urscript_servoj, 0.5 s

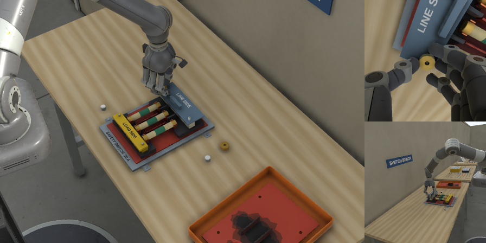R joints -59 64 -56 102 49 63 105, 584 174 953, 1 0 -100, -86 -52 -1, 26, tips 0 -22 175, 30 14 176, 0 27 180, -30 14 176. Torso joints 909. Base. Camera 135 -1093 2293, 25 61 -75, 91 -42 -4
servoj([-1.0247, 1.1087, -0.9698, 1.7765, 0.8585, 1.0995, 1.8276])
rq_move(212)
set_thumb([0.000, -0.022, 0.175])
set_index([0.030, 0.014, 0.176])
set_middle([0.000, 0.027, 0.180])
set_ring([-0.030, 0.014, 0.176])
set_torso([0.909])
set_base([0.000, 0.000, 0.0000])

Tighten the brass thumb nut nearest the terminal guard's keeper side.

servoj([-1.0228, 1.1065, -0.9689, 1.7760, 0.8507, 1.1007, 1.8239])
rq_move(187)
set_thumb([0.000, -0.033, 0.175])
set_index([0.030, 0.029, 0.177])
set_middle([0.000, 0.031, 0.179])
set_ring([-0.030, 0.029, 0.178])
set_base([0.000, 0.000, -0.0005])
